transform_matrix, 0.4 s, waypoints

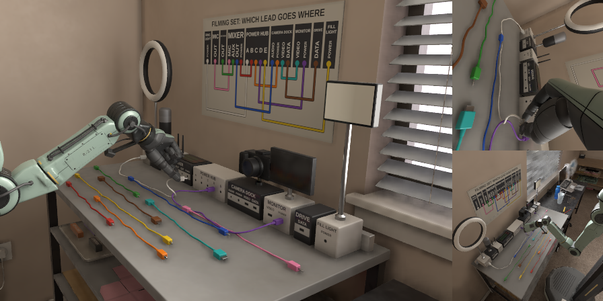R 600 93 881, 53 -21 -82, 48 87 8, 0, tips 18 43 149, 22 69 151, 8 54 76, -14 51 68. Base. Camera 209 -1006 1217, 44 87 -22, 89 -45 3
matrix: -0.701 0.479 0.528 0.600 0.436 0.874 -0.214 0.093 -0.564 0.080 -0.822 0.881; gripper: 0.000; thumb: 0.018 0.043 0.149; index: 0.022 0.069 0.151; middle: 0.008 0.054 0.076; ring: -0.014 0.051 0.068
base: 0.000 0.000 0.000

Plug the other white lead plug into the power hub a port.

matrix: -0.804 0.204 0.559 0.598 0.221 0.975 -0.038 0.129 -0.553 0.092 -0.828 0.877; thumb: 0.021 0.060 0.143; index: 0.024 0.053 0.145
